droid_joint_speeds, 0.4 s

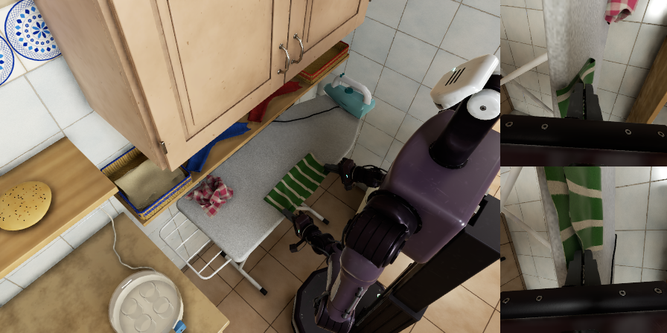R joints -12 44 -56 88 44 -3 -43, 412 -246 896, 91 9 -40, 40 -1 92, 2. L joints -6 21 -67 80 52 -1 -59, 404 52 905, 93 -18 -30, 31 -1 95, 2. Torso joints 944. Base. Camera 51 623 2140, 40 -42 -81, -74 -67 -2

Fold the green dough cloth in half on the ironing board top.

[-0.03, 0.00, -0.01, 0.01, 0.03, 0.02, -0.01, 1.00, 0.00, 0.00, 0.00, 0.00, 0.00, 0.00, 0.00, 1.00, 0.000, 0.000, 0.000, 0.000]
